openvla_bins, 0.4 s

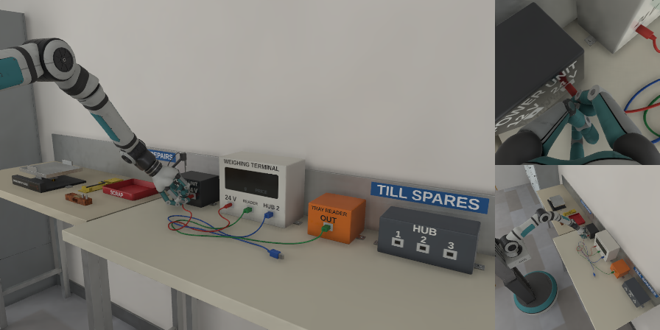R -213 116 1337, 66 65 38, -42 74 -53, 36, tips 0 31 92, -8 1 128, 15 16 138, -15 19 140, 18 7 110. Base. Camera 438, 0 -98 -21

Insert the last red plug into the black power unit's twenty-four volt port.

128 128 128 128 128 128 49 128 128 128 128 128 128 125 126 131 130 126 131 128 128 128 128 128 128
